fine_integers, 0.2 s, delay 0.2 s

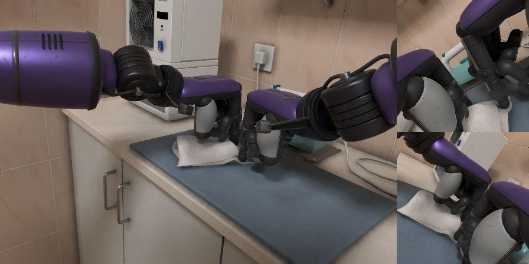R 882 -334 875, 37 22 -90, 87 25 42, 0, tips 37 77 141, 30 84 218, 11 76 130, -17 70 116, -39 68 105. L 982 -303 873, 30 -37 -88, -65 59 -47, 0, tips 37 -77 140, 30 -85 218, 10 -76 130, -18 -70 115, -39 -68 104. Camera 169 -255 1204, 93 5 -37, 8 -99 7
88192,-33360,87471,17179,23465,6028,0,3695,7672,14053,2994,8444,21818,1083,7604,13023,-1746,7027,11594,-3876,6820,10458,98209,-30280,87276,-11636,26810,-7119,0,3669,-7728,14028,2985,-8506,21825,1047,-7578,12976,-1793,-6990,11534,-3921,-6760,10428

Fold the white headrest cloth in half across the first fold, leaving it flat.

87769,-32431,87224,17183,23481,6012,0,3692,7683,14047,2935,8447,21855,1032,7610,13021,-1751,7082,11609,-3873,6829,10458,98283,-30285,86875,-11646,26821,-7076,0,3704,-7755,14076,2784,-9611,22027,1045,-7578,12966,-1791,-6992,11524,-3913,-6762,10417
